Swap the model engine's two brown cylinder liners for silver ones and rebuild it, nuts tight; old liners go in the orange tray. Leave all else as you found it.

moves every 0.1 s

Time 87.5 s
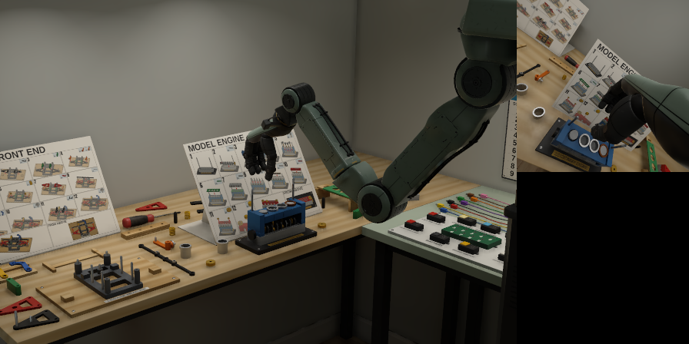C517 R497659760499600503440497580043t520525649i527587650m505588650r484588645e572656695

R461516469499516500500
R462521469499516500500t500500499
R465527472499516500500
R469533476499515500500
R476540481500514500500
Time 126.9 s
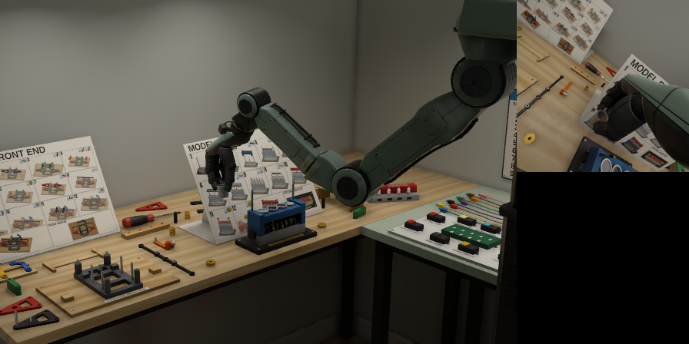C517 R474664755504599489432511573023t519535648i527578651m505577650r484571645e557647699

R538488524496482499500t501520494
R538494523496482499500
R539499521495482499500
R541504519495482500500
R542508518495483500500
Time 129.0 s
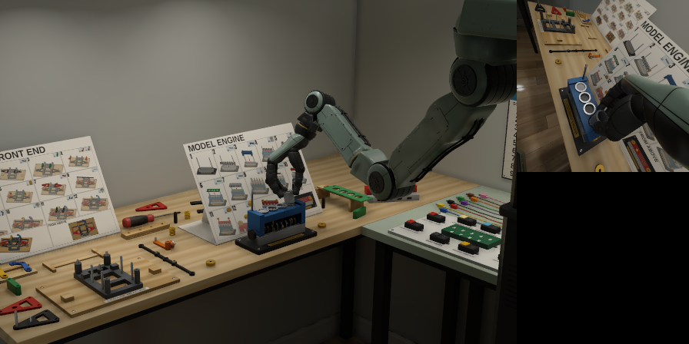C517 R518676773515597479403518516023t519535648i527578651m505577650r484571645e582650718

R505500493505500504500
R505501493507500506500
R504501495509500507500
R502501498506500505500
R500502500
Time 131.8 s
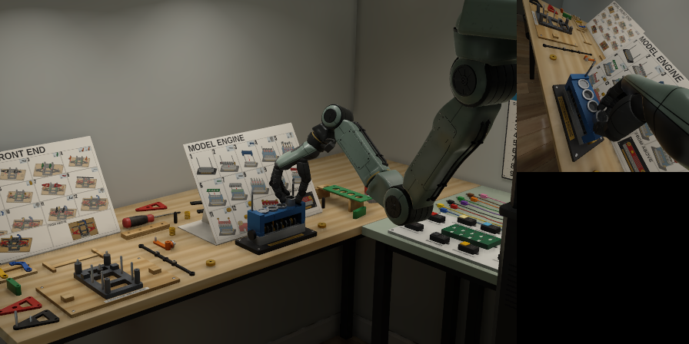C517 R520680770499600500402499518024t519533649i528578650m505577650r484571645e591662705

Rr500501500
Ri500501500r500502500
Rt500499500m500501500
Rt500497500i500503500m500503500r500504500
Rt500494500i500507500m500507500r500508500
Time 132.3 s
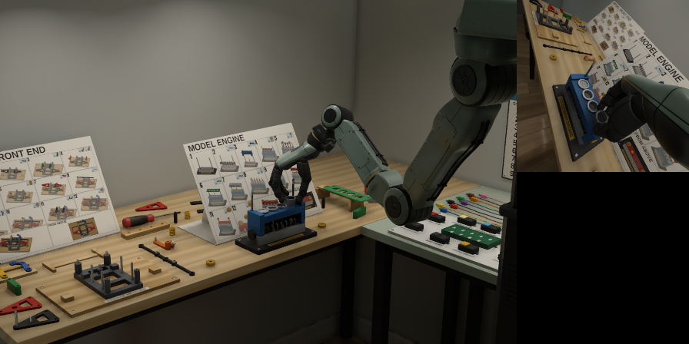C517 R520680770499600500402499518030t518531649i528581650m505580650r484575645e591662705

Rt501494500i499507499r500511500
Ri499503499m500503500
hold
Rt501499500i500499500
R500498500t501500500
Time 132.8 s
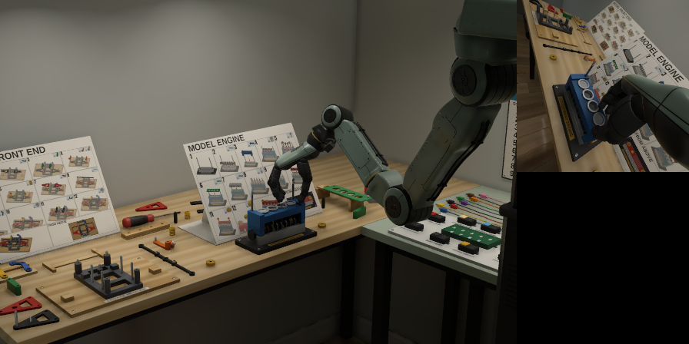C517 R520680770499600499402499518039t519526649i527585650m505584650r484585645e591662705

R500490500
R500480500t500502500
R500473500500502500500
R500472500500504500500
R500478500500509500500
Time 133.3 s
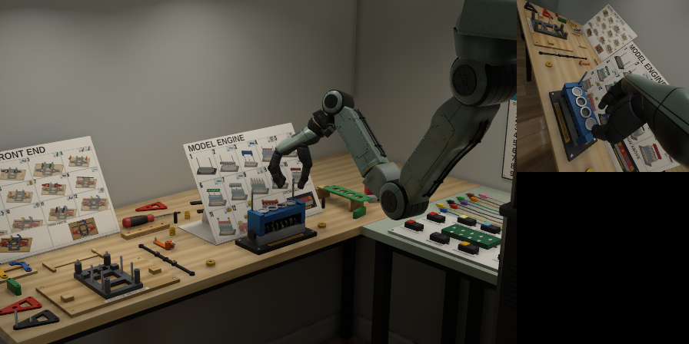C517 R520667771498600500403498523037t520528649i527585650m505584649r484585645e589660708

R500485500500514500500
R500489499499516499500
R499490499500516499500
R499492500500513500500
R500494500500509500500
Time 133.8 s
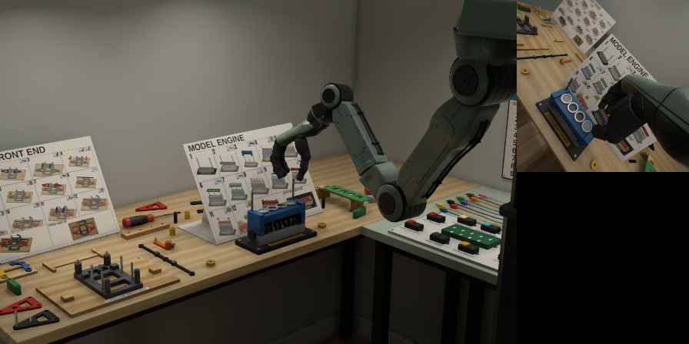C517 R520662770499600500412499547037t520528649i527585650m505584649r484585645e587660706

R500496500
R500498500500501500500
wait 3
Rt500499500i500502501m500501500
Rt499491502i501512503m501507502r500494497
Rt499476502i502524502m501520502r501474482
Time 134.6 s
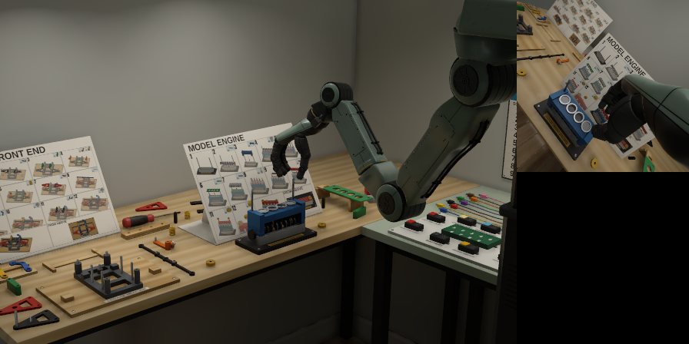C517 R520661770499600500414499550042t520526649i527589651m505586650r484583645e586660706

Rt500466500i503533499m502532501r502467462
Rt501469497m503533499r502472446
Ri502516497m502522498r502489455
Rt500492498
hold
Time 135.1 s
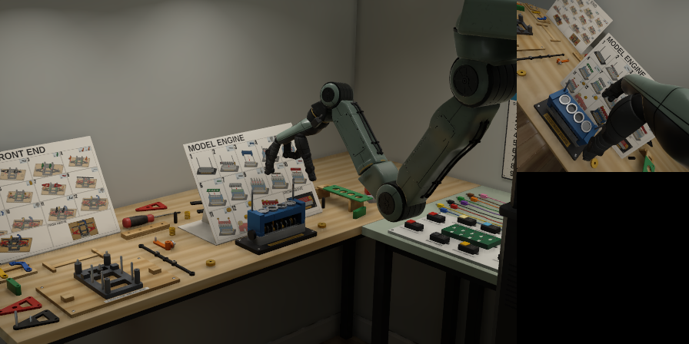C517 R520661770499600500414499550115t520488648i531625649m508625650r487548582e586660706

Rr500501497
R503500505500503500500t500503501i500496501m500497500
R507499515500507499500t500507501i500493501m500493500
R512498525500512499500t500510501i500490500m500490500
R517499533500516500500t500510500i500490500m500489500
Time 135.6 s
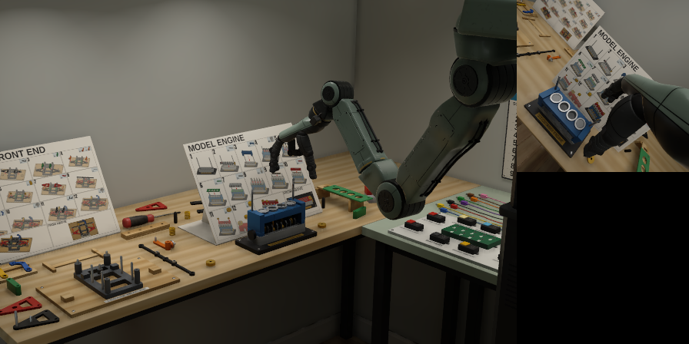C517 R522661775500600500418500557108t520492649i531619650m508621650r487549579e586659708

R521501537501519500500t500510500i500490500m500489500
R524502538501520500500t500510500i500490500m500489500
R526504538501519500500t500511500i500490500m500489500
R527506538501519500500t500504500i499500500m500499500
R529508537501520500500t500510500i500497500m500496500r500500498
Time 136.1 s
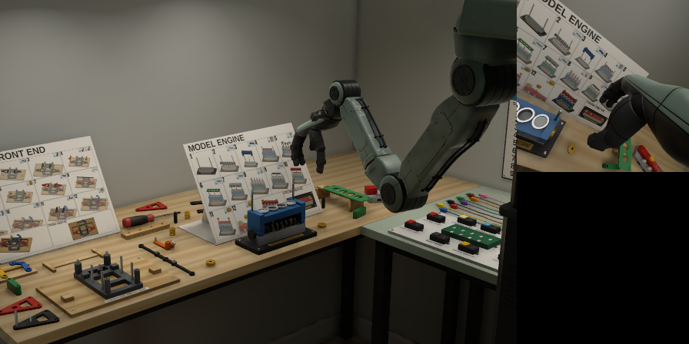C517 R536663797499600499446500584075t520509649i531603650m508603650r487549579e589656714

R531510537501520499500t500501500r500499500
R533513536501519499500t500502500r500500501
R535515536501519500500t500504500i500498500m500497500r500500501
R534516533501519500500t500514499i499495500m500494499r500501497
R531515530501519499500t500499500i500499500m501500500r500500501
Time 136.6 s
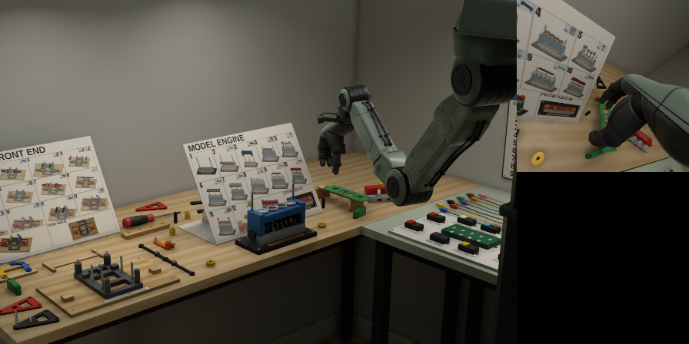C517 R554670817499600499480500598063t520517649i531600650m508599650r487549579e594654719

R526514526502519499500m500502500r500500501
R521514522502520499500
R517513518501520499500m500501500
R514512516501519499500
R511512513501519499500
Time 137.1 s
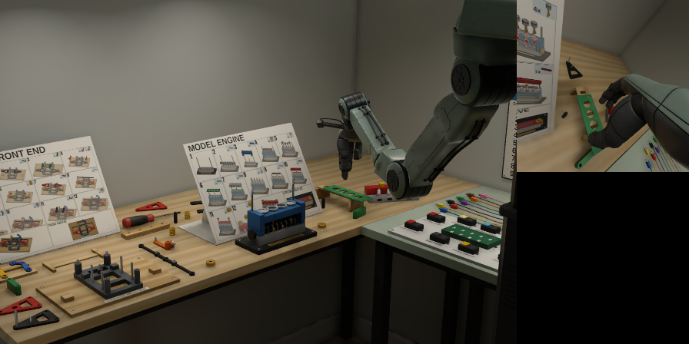C517 R566677829500600500517500599069t520512649i531600650m508601650r487549580e594651723

R508511511501519500500
R505510509501519500500
R503511507501519499500
R502510505501519499500
R501509504500519499500
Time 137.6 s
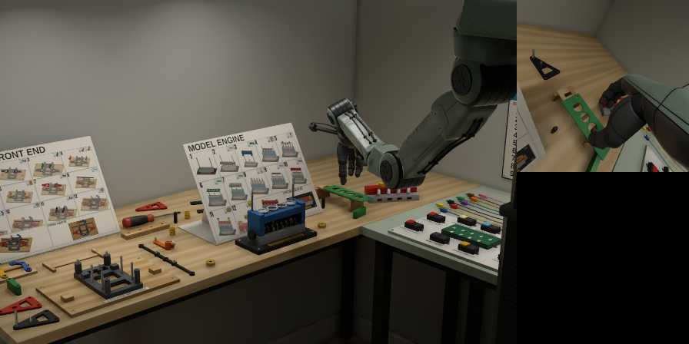C517 R569684833500600501551499586069t520512649i531600650m508601650r487549580e590646727

R499508503500519500500
R497509501500519500500
R497508500500517499500
R497505500500514499500
R498503500501509500500
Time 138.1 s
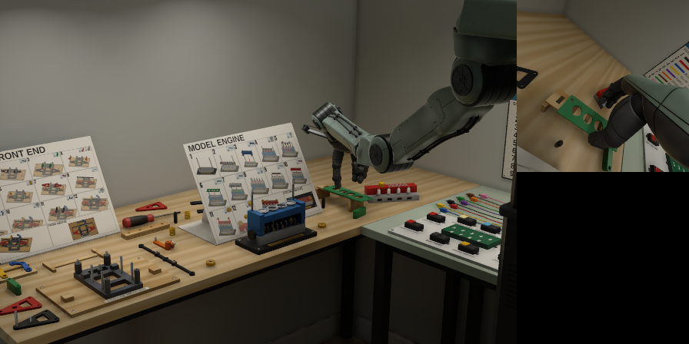C517 R568688834501600500577499564069t520512649i531600650m508601650r487549580e583636733

hold
hold
hold
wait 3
R500500500
hold
